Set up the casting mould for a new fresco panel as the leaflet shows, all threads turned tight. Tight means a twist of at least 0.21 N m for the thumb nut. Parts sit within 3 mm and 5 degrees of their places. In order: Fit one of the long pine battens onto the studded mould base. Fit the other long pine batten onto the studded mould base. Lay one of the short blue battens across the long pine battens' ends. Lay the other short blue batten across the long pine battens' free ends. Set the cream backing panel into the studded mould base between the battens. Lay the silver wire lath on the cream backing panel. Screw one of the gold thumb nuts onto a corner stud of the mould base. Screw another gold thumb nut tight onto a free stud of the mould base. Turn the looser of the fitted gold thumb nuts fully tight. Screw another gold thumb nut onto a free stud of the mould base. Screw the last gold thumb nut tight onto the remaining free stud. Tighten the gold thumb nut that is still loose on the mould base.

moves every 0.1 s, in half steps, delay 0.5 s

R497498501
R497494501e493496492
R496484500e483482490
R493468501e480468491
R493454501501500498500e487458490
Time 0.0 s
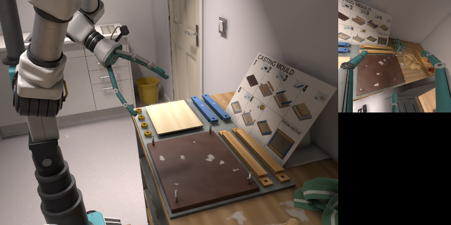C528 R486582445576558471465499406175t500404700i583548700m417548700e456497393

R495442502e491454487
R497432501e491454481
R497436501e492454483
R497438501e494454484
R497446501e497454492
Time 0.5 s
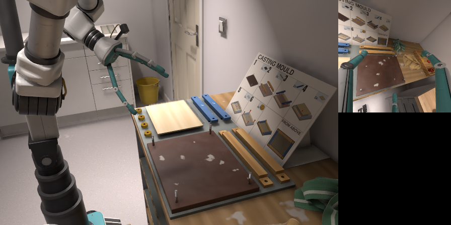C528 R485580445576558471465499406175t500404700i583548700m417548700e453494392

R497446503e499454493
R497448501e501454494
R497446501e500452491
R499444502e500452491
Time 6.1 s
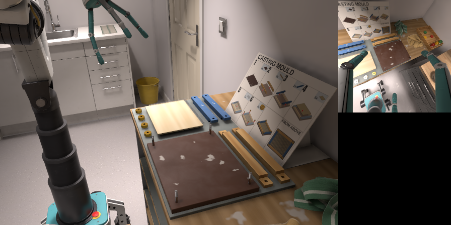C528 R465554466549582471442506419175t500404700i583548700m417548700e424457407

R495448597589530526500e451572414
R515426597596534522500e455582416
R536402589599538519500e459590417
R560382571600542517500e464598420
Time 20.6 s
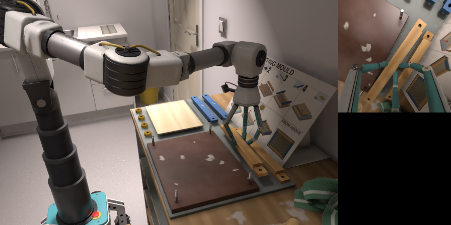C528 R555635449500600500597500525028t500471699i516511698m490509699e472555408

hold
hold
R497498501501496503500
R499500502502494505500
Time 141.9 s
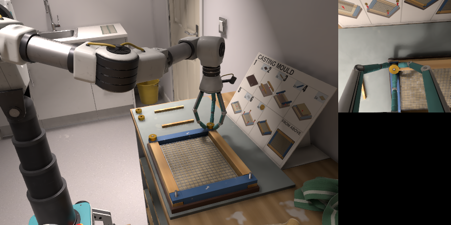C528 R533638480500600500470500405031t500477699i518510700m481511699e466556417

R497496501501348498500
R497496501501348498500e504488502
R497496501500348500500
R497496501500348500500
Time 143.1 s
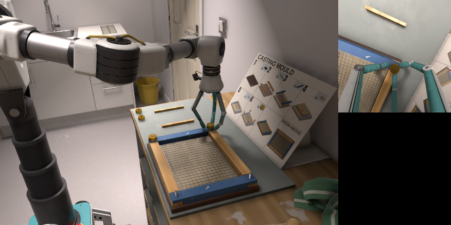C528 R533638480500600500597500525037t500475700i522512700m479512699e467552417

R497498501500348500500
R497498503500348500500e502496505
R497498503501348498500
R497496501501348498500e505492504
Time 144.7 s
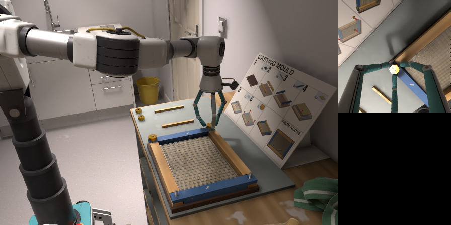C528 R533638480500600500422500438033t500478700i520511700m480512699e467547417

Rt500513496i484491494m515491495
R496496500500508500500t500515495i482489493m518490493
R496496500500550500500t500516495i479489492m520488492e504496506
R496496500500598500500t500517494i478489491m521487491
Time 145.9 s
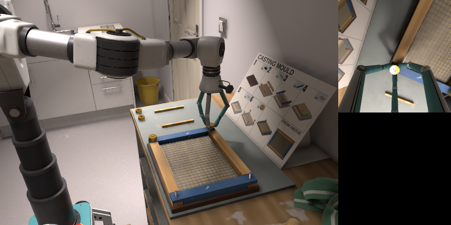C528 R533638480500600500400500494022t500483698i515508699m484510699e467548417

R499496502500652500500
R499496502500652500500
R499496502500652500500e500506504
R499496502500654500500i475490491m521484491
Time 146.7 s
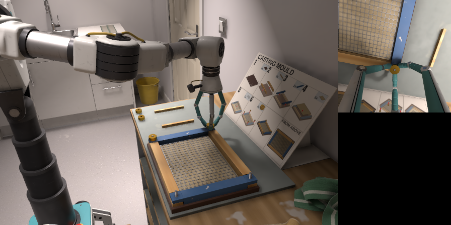C528 R532638480500600500516500599022t500483698i516509699m484510698e467550417

R499496497500652500500e499510502
R499496497498652499500
R499496497498652499500t500517495i477490491m521486491
R497496497500652500500e499512502
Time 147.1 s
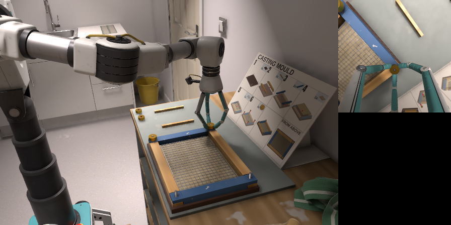C528 R532638480500600500587500549022t500483698i515509699m484509699e467551417

R497496497500654500500
R496496498500654500500e499508502
R496496498500652500500t500516495i478491492m520487492
R496496498500644500500t500512496i484494494m515490494
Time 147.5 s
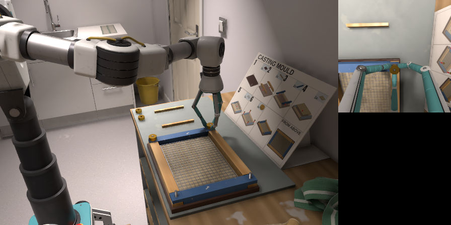C528 R533638480500600500593500462022t500483698i515509699m483509699e466553417

R496496498500606500500t500504499i494498498m505497498
R496496500500560500500t500499500i501500500m499500500
Rt500499500i501501500m499500500
Rt500499500i501501500m499501500
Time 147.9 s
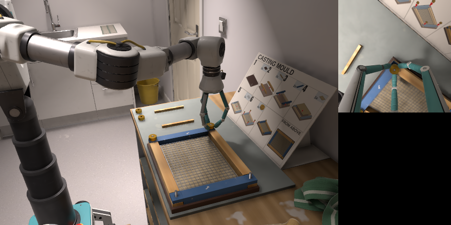C528 R533638480500600500528500404022t500483699i515509699m483509699e466555417

Rt500498500i501501500m498501500
Rt500497500i502502500m497502500
Rm498501500
R497498501500492500500t500498500i503502500e503492503
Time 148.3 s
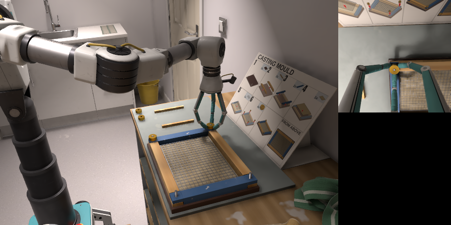C528 R533638480500600500471500404026t500481699i517509699m482510699e465557417

R497498501500452500500t500498500m500501500
R497496501500404500500m499501500
R497496501500366500500i501500500
R497496501500352500500e505486504
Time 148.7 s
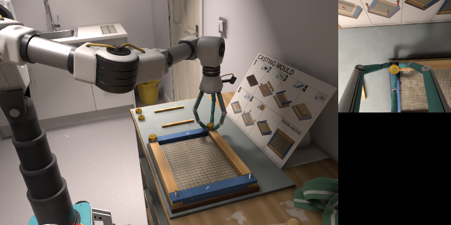C528 R533638480500600500470500405032t500478699i518511699m480511699e465557417

R497496503500348500500
R497496503500348500500
R497496501500348500500e500490500
R497496501501348498500
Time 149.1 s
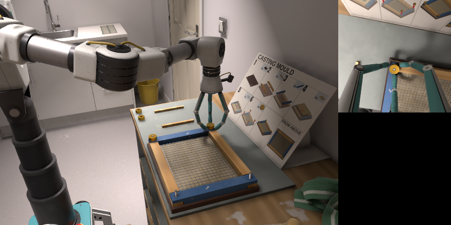C528 R533638480500600500503500400036t500476699i521512699m479512699e466556417

R497496501501348498500
R497498501500348500500e501490503
R497498501500348500500
R497498501500348500500
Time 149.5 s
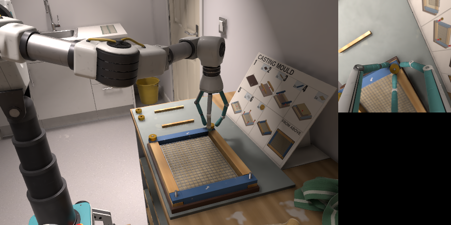C528 R533638480499600500580500439036t500476699i521512699m478512699e466554417

R497498501500348500500e503492503
R497496501500348500500
R497496501498348499500
R497496503500348500500e499494502
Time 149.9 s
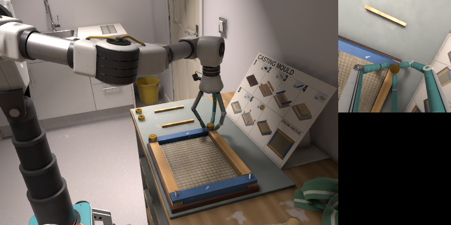C528 R533638480500600500597500524036t500476699i521512699m478512699e466552417

R497496503500348500500
R497496501500348500500
R497498501500348500500e501490503
R497498501501348498500
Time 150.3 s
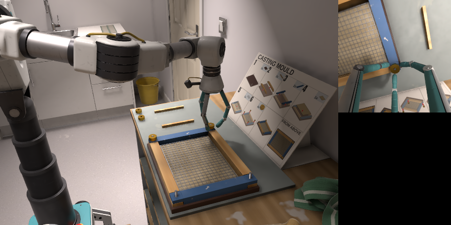C528 R533638480500600500541500591036t500476699i521512699m478512699e467550417

R497496501501350498500
R496496500500350500500
R496498500500348500500e502498505
R497498501500348500500
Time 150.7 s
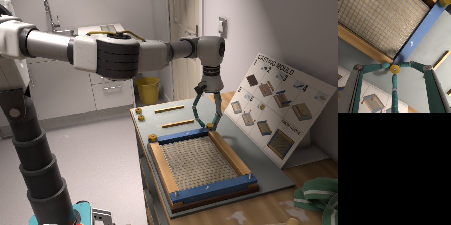C528 R533638480500600500455500589036t500476699i521512699m478512699e467549417

R497498501501348498500
R497498501501356498500t500502500i498499500m501499500e503496503
R497498501500394500500t500504500i496498500m503498500
R497496501500440500500t500504500
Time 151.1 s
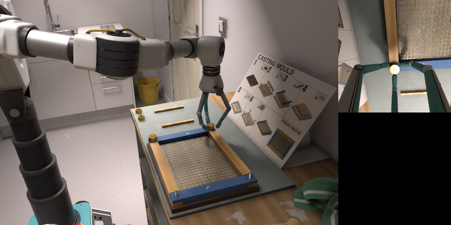C528 R533638480500600500402500521036t500476699i521512699m478512699e467548417

Rt500504500i496498500m503498500
Rt500504500i497498500m503498500
Rt500499500m503498500
Rt500501500m501500500
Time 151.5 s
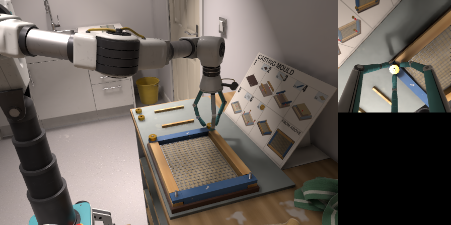C528 R533638480500600500421500438034t500477699i520512699m479512699e467548417

Rt500510497i489494496m510495497
R497498501498508499500t500519494i480488492m520489493
R497498501498550499500t500522492i475485489m525486489
R497496501500598500500t500520493i476486490m523487490
R497496501500634500500t500518494i477487490m522487491e499506502
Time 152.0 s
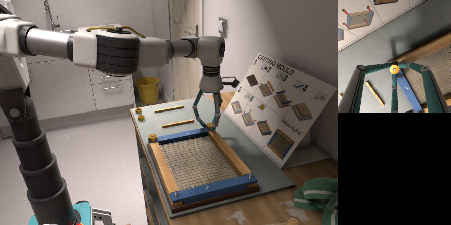C528 R533638480500600500433500426027t500479700i516509699m482510699e467547417

R498496499500648500500m521488491
R497496501500652500500e501502503
R497496501500652500500
R497496501500652500500
R497496501500652500500e499506502
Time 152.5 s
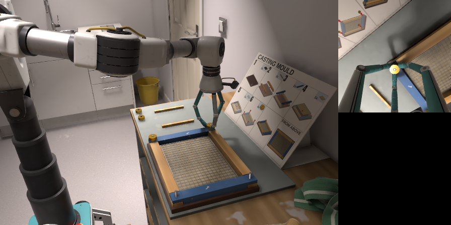C528 R533638480500600500417500444023t500482699i515509699m484509699e467547417

R497496501498652499500
R497496501498652499500
R497496501500652500500e499508502
R497496501500652500500
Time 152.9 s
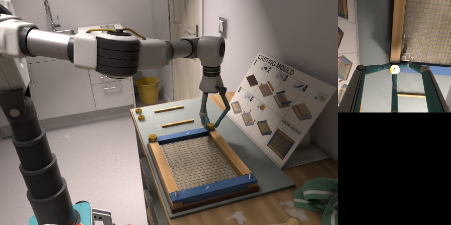C528 R533638480500600500404500528023t500482699i515509699m484509699e467548417

R497496501500652500500
R497496501500652500500e500508504
R497496501500652500500t500511497i484491494m513491495
R497496501500652500500
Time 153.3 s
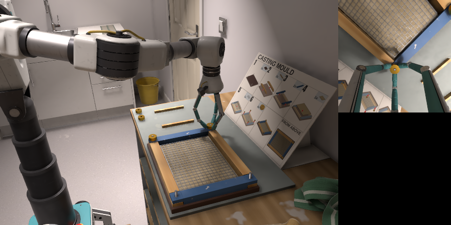C528 R533638480500600500462500592023t500482699i515509699m485509699e467549417

R497496501500654500500i483491494e499508502
R497496501500654500500
R497496501500652500500
R497496501500652500500e500510504
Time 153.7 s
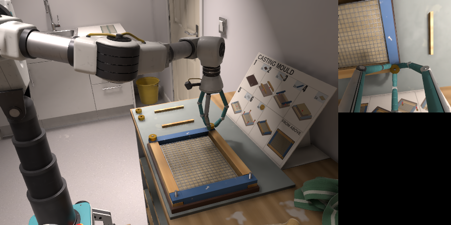C528 R533638480500600500548500588023t500482699i515509699m485509698e467551417

R497498501500652500500
R497496501498652499500
R497496501500652500500e500510504
R497496501500652500500
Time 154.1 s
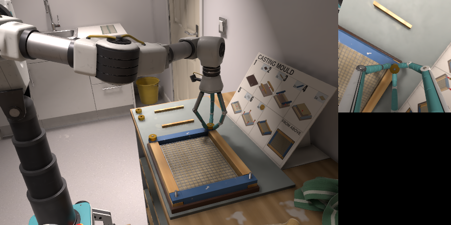C528 R533638480500600500599500516023t500481699i516509699m484509699e467552417

R497496501500652500500
R497498501500644500500t500510497i487493495m511494496e498512504
R497498501500606500500t500503499i496497499m504498499
R497496501500560500500t500499500i501500500m499500500
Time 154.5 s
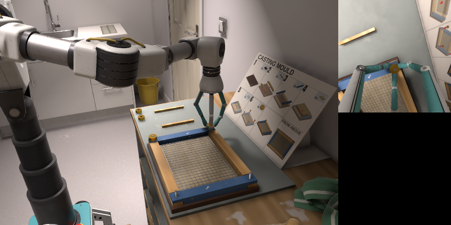C528 R533638480500600500574500433023t500481699i515508699m484509699e466554417

Rt500499500i501501500m499500500
Rt500499500i501501500m499500500
R497498501498502499500t500498500i502502500m498501500
Rt500497500i503502500m497501500
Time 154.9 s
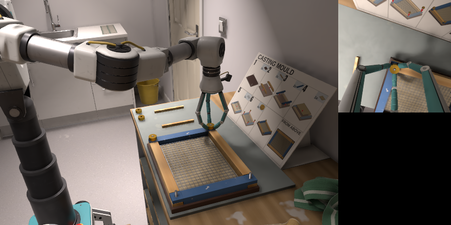C528 R533638480500600500495500400023t500481699i515509699m484509699e466556417

Rm498501500
R497496503500492500500i502502500m499501500
R497496503500450500500t500499500i502501500m499501500
R497496501500404500500
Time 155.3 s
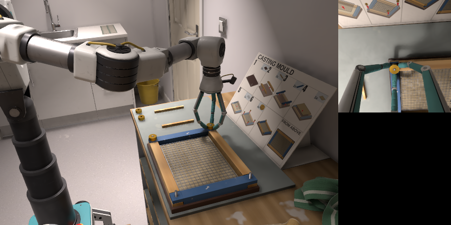C528 R533638480500600500469500405028t500479699i517509699m482510699e466556417

R497498501500368500500e502490501
R497498501500356500500
R497496501500352500500
R497496501500352500500m500501500e502488501
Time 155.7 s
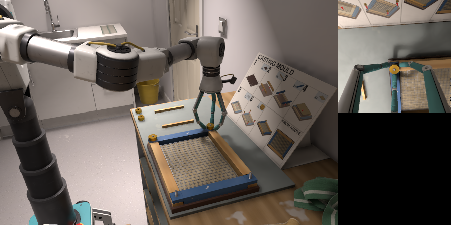C528 R533638480500600500470500405034t500476699i520511699m480511699e466556417

R497496501500352500500
R497496501500352500500
R497498501500350500500e503490503
R497498501500350500500
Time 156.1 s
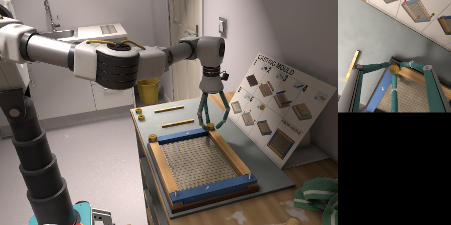C528 R533638480500600500533500406036t500475699i521512699m479512699e466555417

R497498501500350500500
R496498500500352500500e502490501
R497496501500352500500
R497496501500352500500
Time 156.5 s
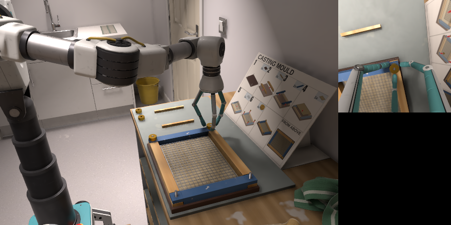C528 R533638480500600500594500465036t500475699i521512699m479513699e466553417

R497498501500352500500
R497498503500352500500e502496505
R497498501500350500500
R497496501500358500500t500502500i498499500m502499500
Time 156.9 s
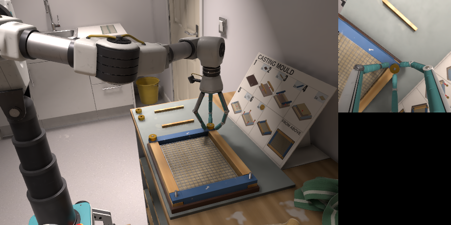C528 R533639480500600500586500550036t500475699i521512699m479513699e467551417

R497496501500396500500t500504500i496498500m503498500
R497496501500442500500t500504500i496498500m503498500
Rt500504500i496498500m503498500
Rt500504500i496498500m503498500
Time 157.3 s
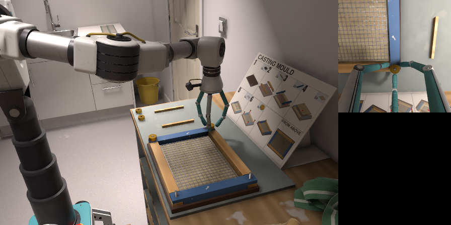C528 R533638480500600500517500599036t500475699i521512699m479513699e467550417

Rt500501499i497498499
Rt500507497i490494496m510494496
Rt500512495i483490493m516491493
R497498501501508498500t500514495i481489492m519489492e502496501
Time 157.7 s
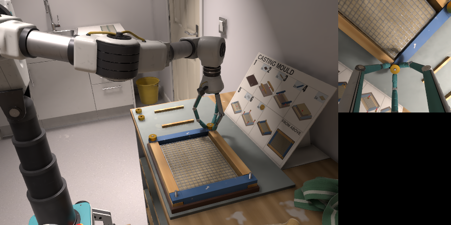C528 R533638480499600500452500588029t500479699i518510699m482511699e467550417

R497496501499550497500t500513496m517491494e500498500
R496496500498598499500i481490493
R497496501500634500500e502508505
R497496503500648500500
R497496503500652500500
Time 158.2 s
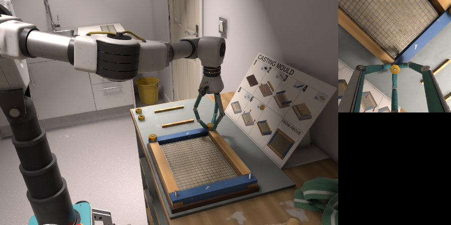C528 R533638480499600500450500587023t500483698i516509699m484509698e467550417

R497496503500652500500e497510501
R497496501500652500500
R497496501500644500500e501502503
R499496502500602500500
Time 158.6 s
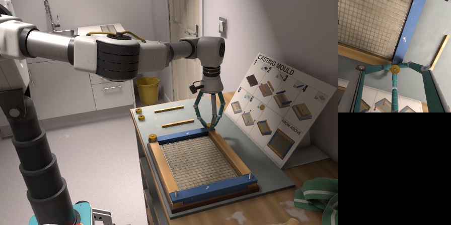C528 R533639480500600500504500600023t500483698i516509699m485509698e467550417

R499496502500554500500
hold
Rt500515495i478489491m519490492
Rt500517494i475488489m521488491
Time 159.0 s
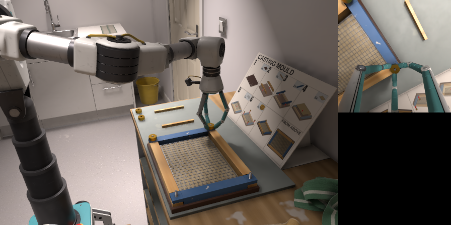C528 R533639480500600500580500560023t500482698i516509699m485509698e467551417

R499496502499504497500t500519494i472487488m524487490
R499496502498520499500
R499496502500540500500
R499496502500556500500
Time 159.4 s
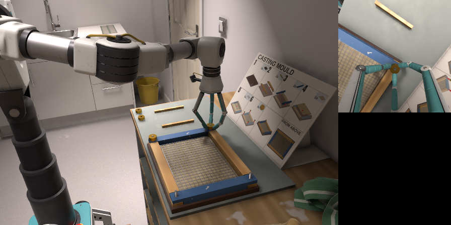C528 R533639480499600500596501529023t500482698i517508699m485509698e467551417

R499496502500562500500
R499496502501562498500
R499496502500562500500
R499496502500562500500
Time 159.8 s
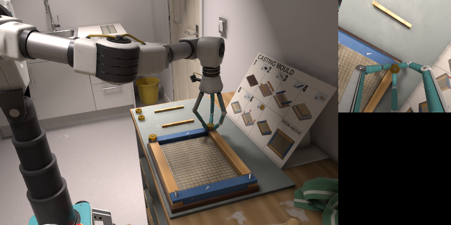C528 R533639480500600500597500523022t500482698i516508699m485508698e467551417

R499496502498564499500e500500504
R499496502498564499500
R499496502499564497500i471493489m521483490
R500496500501564498500i470495489m520480490
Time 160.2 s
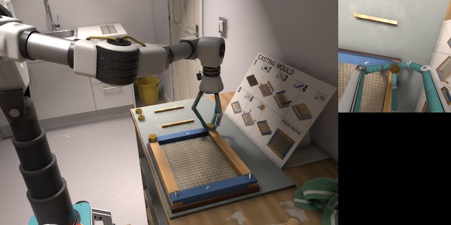C528 R533639480500600500599500488022t500482698i516508699m485508698e466553417

R500496500501564498500i470498489m518478490
R498496499500564500500
R498496499500560500500t501517494i470500490m517477490e501500503
R498496499500542500500i470501490m516476490
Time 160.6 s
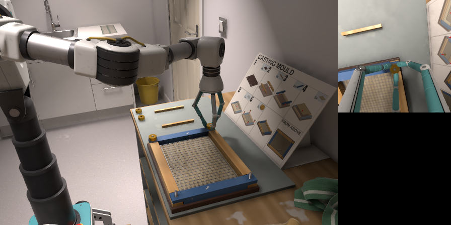C528 R533639480499600500588500452022t500483698i517503698m488513698e466553417

Rt501517494i469503490m515475490
Rt501517494i469504490m515474490
Ri468504490m515472490
hold
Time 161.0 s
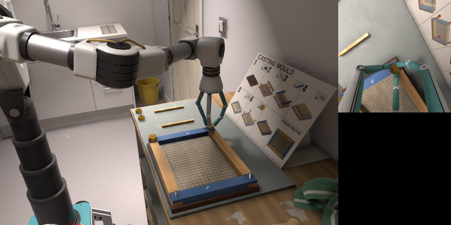C528 R533639480500600500564500424022t500483698i517503698m488513698e466554417

R498496499498508499500t501517494i467505489m515471489
R496496498500534500500
R496496498500558500500t501517494i468505490m514470489
R496496498500554500500
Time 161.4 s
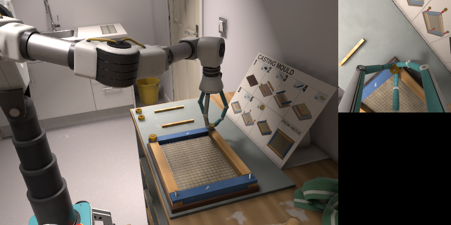C528 R533639480500600500554500416022t500483698i517503698m487513698e466554417

hold
hold
hold
hold
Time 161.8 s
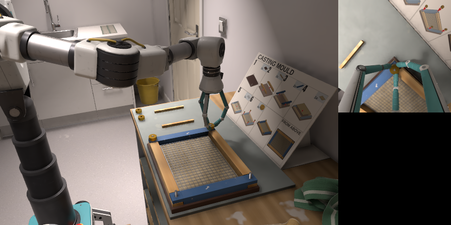C528 R533639480500600500546500411021t500483698i516503698m486513698e466554417

Rt501509497i487499496m510488495
R495494497t500501500i500500501m500500501
Rt500499500i500501500m499500500
Rt500499500i500503500m497500500
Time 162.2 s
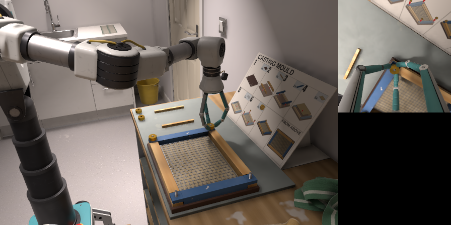C528 R533639480500600500529500404022t500483698i516502698m486513698e466555417

Rt500499499i500503499m497500499
Rt500498500i500503500m497501500
Rt500493500i505508500m494501500
R497498501t500492501i505511501m494500501
Rt500496501m495499501
Ri501504501m497499501
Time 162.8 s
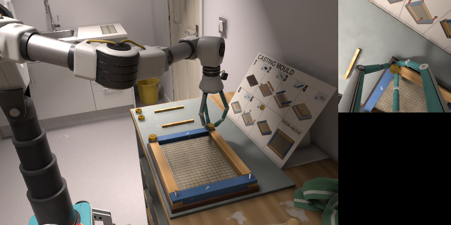C528 R533638480500600500528500404027t500480698i519501699m486514699e466555417

hold
R497496503i499500500
R497490503
R495482502500498500500
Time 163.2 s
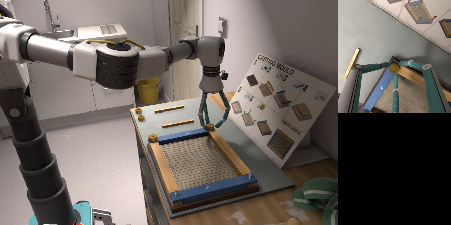C528 R533638480500600500528500404038t500473698i523510699m480515699e466555417

R489474499500482500500
R478468494500458500500
R463470490500426500500e496482465
R449480486500398500500e489484451
R439490485500376500500e488484448
